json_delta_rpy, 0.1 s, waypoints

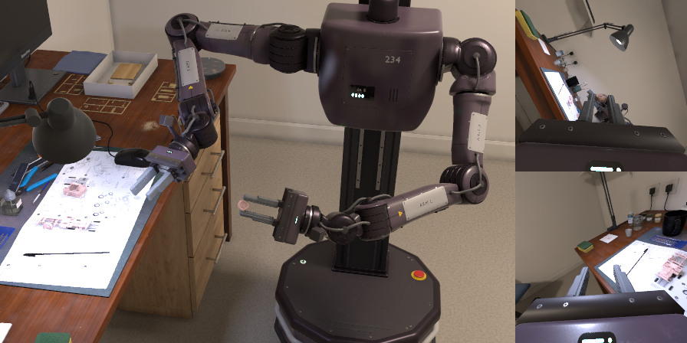R 497 -486 150, 85 -43 -32, -50 -85 -19, 45. L 526 -245 162, 17 -95 28, -44 18 88, 23. Camera 1766 17 1064, -83 -16 -54, -19 98 0

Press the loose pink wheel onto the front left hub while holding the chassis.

{"right": {"position": {"x": -7.5, "y": -39.8, "z": -13.9}, "rotation": {"roll": 5.1, "pitch": 5.1, "yaw": -10.3}, "grip": 0.43}, "left": {"position": {"x": -10.3, "y": 7.1, "z": -11.2}, "rotation": {"roll": 0.6, "pitch": -11.6, "yaw": -1.6}, "grip": 0.13}}
